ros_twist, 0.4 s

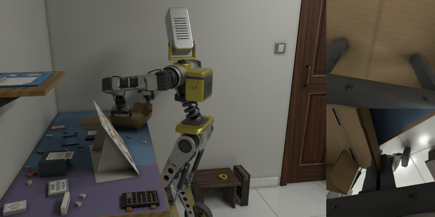R 406 -227 46, -8 39 -92, 20 -89 -40, 3. L 450 31 15, 2 -8 -100, -98 -21 0, 109. Base. Camera -650 1593 685, 43 -85 -29, -89 -45 -1

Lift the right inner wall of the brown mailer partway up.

right_twist: {linear: {x: -0.016, y: 0.070, z: 0.099}, angular: {x: -0.51, y: -0.11, z: -0.01}}
right_gripper: {position: 0.000}
left_twist: {linear: {x: 0.000, y: 0.000, z: 0.000}, angular: {x: 0.00, y: 0.00, z: 0.00}}
left_gripper: {position: 0.109}
cmd_vel: {linear: {x: 0.000, y: 0.000}, angular: {z: 0.000}}
